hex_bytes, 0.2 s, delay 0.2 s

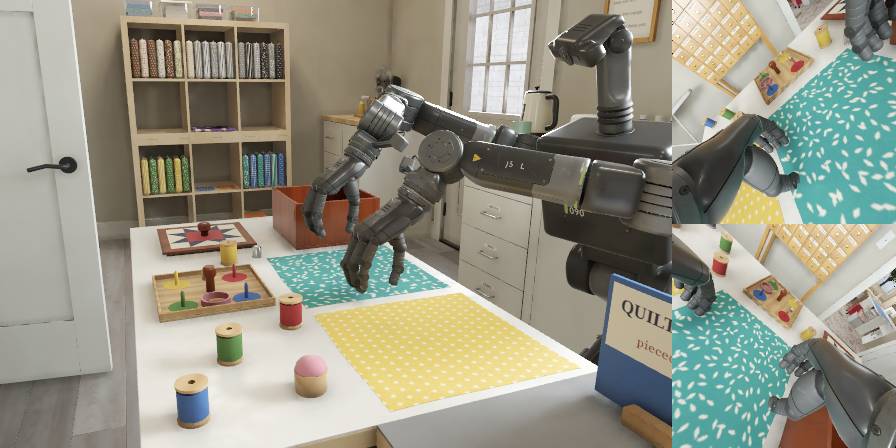R -1 269 989, 1 100 0, -90 1 -43, 46, tips 15 16 125, 21 77 126, 4 77 125, -12 78 122, -27 80 109. L 65 306 811, 1 100 0, 96 -1 27, 46, tips 15 -16 124, 21 -77 125, 4 -77 125, -12 -78 122, -28 -80 109. Base. Camera 328, 0 25 97, 100 0 0

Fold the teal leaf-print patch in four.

8037FD8AF80080080085F80080080080080080080080080080080080080080080080280184280080080085B800800800800800800800800800800800800800800800800800800
